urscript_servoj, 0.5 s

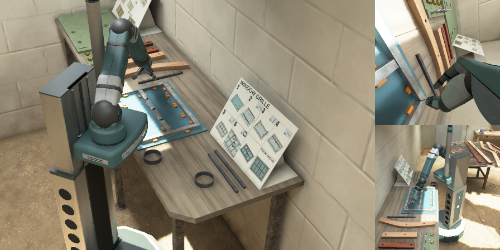R joints -102 44 99 -11 -46, -67 646 86, 36 40 -84, -74 68 1, 11, tips 15 28 125, 15 65 126, 6 43 74. Torso joints 688. Base. Camera 952 -1322 1431, -31 74 -60, 92 39 0
servoj([-1.7859, 0.7735, 1.7208, -0.1897, -0.8067])
rq_move(225)
set_thumb([0.015, 0.028, 0.125])
set_index([0.015, 0.065, 0.126])
set_middle([0.006, 0.043, 0.074])
set_torso([0.688])
set_base([0.000, 0.000, 0.0000])

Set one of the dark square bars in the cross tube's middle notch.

servoj([-1.7825, 0.9480, 1.3817, -0.0251, -0.8090])
rq_move(223)
set_index([0.016, 0.066, 0.126])
set_base([0.000, 0.000, -0.0005])
